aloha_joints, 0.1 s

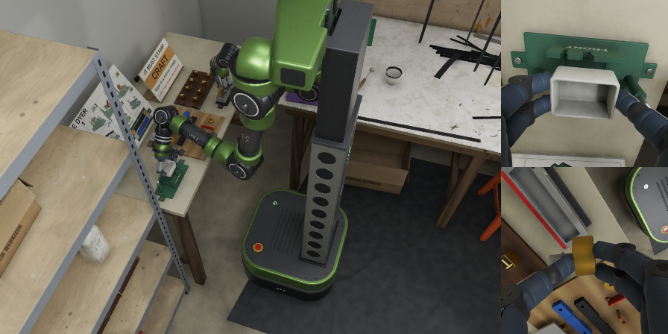R joints 0 -14 121 -20 -72 -150, 437 -255 903, 1 0 -100, -87 49 -1, 15, tips 0 -16 145, 12 16 146, -12 16 146. L joints -13 4 98 -41 -108 -87, 490 196 877, 2 0 -100, -1 100 0, 52, tips 0 34 145, 12 -35 147, -12 -35 146. Torso joints 692. Base. Camera -238 1089 2369, 23 -54 -81, -94 -34 -4
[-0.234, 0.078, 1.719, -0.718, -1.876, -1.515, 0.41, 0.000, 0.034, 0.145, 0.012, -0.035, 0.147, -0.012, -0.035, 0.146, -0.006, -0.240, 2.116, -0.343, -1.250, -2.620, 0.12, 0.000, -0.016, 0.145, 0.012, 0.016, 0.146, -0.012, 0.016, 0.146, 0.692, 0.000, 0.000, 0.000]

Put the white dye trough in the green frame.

[-0.239, 0.074, 1.714, -0.722, -1.867, -1.504, 0.30, 0.000, 0.014, 0.139, 0.012, -0.016, 0.143, -0.012, -0.016, 0.142, -0.005, -0.240, 2.117, -0.343, -1.252, -2.621, 0.00, 0.000, -0.002, 0.140, 0.012, 0.003, 0.141, -0.012, 0.003, 0.141, 0.692, 0.000, 0.000, 0.000]
